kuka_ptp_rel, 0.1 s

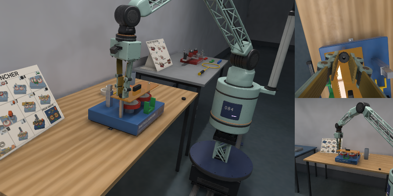R joints 29 46 76 0 58 169, 833 -453 193, 0 0 -100, -31 -95 0, 28. Torso joints 39. Base. Camera 1726 73 570, -85 -38 -36, -44 89 9

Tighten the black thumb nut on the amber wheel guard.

PTP_REL {A1 -0.05, A2 0.01, A3 -0.02, A4 -0.01, A5 0.02, A6 -1.74}
GRIP(38.2)
